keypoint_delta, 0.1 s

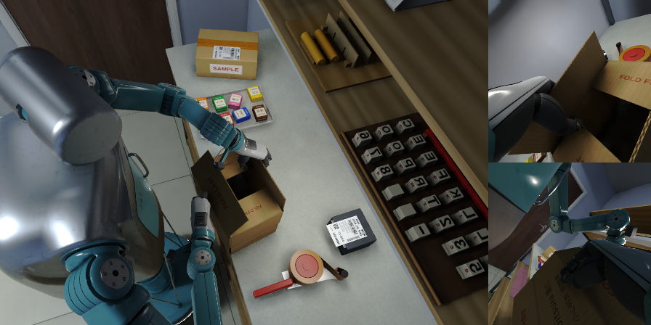R -91 964 404, -1 77 64, -1 -64 77, 0, tips 15 41 124, 21 51 126, 5 47 124. L 65 927 509, 1 100 0, -99 1 -11, 33, tips 15 -24 125, 21 -73 126, 4 -70 125. Base. Camera 1161, 4 87 49, 100 -4 0

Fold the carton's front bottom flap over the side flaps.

R507494504500499500500499500t500503499i500498500m500502500 L506500503504500501495500500t500500500i500509498m500500500 B500500500
